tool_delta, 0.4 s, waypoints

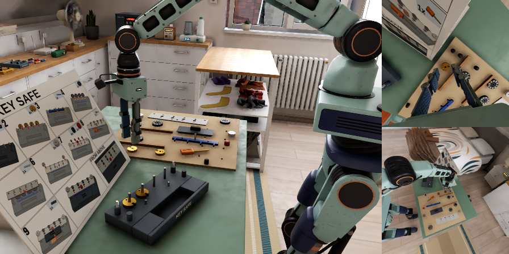R -163 410 875, 0 100 1, -68 -1 74, 39. Base. Camera 476, 2 40 92, 100 -5 0

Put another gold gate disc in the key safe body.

R497499535500500499500
